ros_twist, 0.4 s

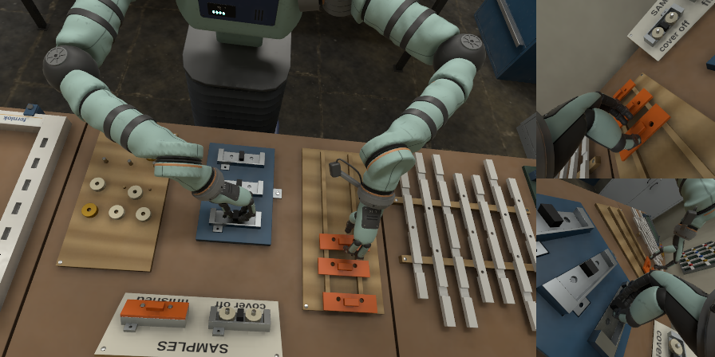R 594 43 29, 23 3 -97, -1 100 2, 8, tips 12 28 104, 20 48 105, 5 49 105. L 634 282 50, 0 -1 -100, -100 -3 0, 26, tips 12 -20 104, 20 -58 105, 5 -59 106. Camera 816 52 677, -44 8 -90, -5 99 11

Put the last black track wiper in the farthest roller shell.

right_twist: {linear: {x: 0.000, y: 0.000, z: -0.002}, angular: {x: 0.00, y: 0.00, z: 0.00}}
right_gripper: {position: 0.008}
right_thumb: {thumb_x: -0.002, thumb_y: -0.018, thumb_z: 0.005}
right_index: {index_x: 0.002, index_y: 0.014, index_z: 0.005}
right_middle: {middle_x: 0.001, middle_y: 0.010, middle_z: 0.004}
left_twist: {linear: {x: 0.000, y: 0.000, z: 0.000}, angular: {x: 0.00, y: 0.00, z: 0.00}}
left_gripper: {position: 0.026}
left_thumb: {thumb_x: 0.000, thumb_y: 0.000, thumb_z: 0.000}
left_index: {index_x: 0.000, index_y: 0.000, index_z: 0.000}
left_middle: {middle_x: 0.000, middle_y: 0.000, middle_z: 0.000}
